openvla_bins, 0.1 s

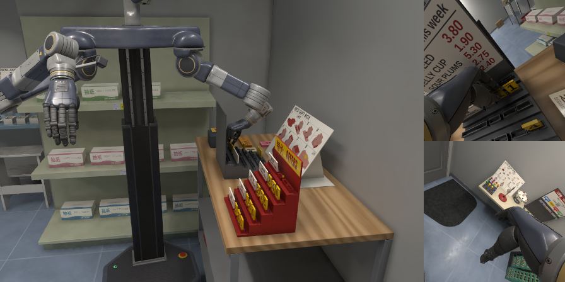R -365 -22 865, -1 94 35, 25 34 -90, 96, tips 15 -12 123, 21 106 124, 4 106 125, -13 107 122, -28 104 102. L 96 7 1662, -23 92 32, 96 17 21, 3, tips 15 -36 125, 24 -54 127, 6 -54 126, -10 -40 66, -22 -39 60. Base. Camera 700, 1 -94 -35

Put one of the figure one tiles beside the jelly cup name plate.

128 128 128 128 128 128 255 128 128 128 128 128 128 128 128 128 128 128 128 128 128 128 128 125 127 127 129 128 0 128 124 127 127 129 127 128 129 127 128 128 126 128 128 126 128 128 128
